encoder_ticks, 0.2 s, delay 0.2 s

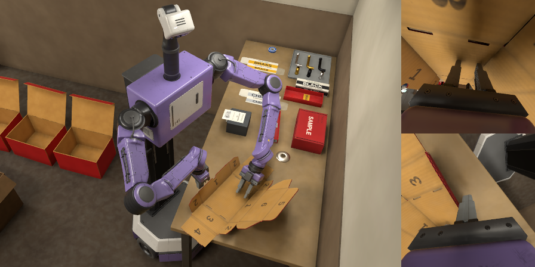R joints 74 41 68 134 -101 -86 45, 276 -76 63, 5 8 -100, -98 18 -3, 0. L joints 61 44 83 100 -81 -44 -30, 431 45 20, 1 -58 -81, 100 2 0, 33. Torso joints 826. Base. Camera 872 -799 1440, -43 52 -74, 75 66 2
2889,2512,2821,3569,901,1075,2563,0,2740,2546,2992,3188,1122,1546,1711,33,826,0,0,2048

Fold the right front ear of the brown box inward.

2818,2717,2811,3647,710,1240,2681,0,2729,2531,2987,3163,1120,1549,1699,34,826,0,0,2048
